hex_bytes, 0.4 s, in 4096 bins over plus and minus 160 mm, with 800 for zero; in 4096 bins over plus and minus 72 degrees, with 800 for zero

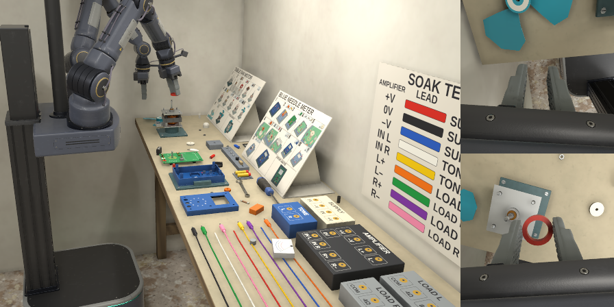R -226 442 2028, 22 96 16, 60 0 -80, 35. L -391 508 2202, 2 100 0, 11 0 -99, 23. Base. Camera 646, 1 34 94, 100 -3 0

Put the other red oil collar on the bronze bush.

8586118F78067F97DFFD37026D98A1805802668CB6800800800
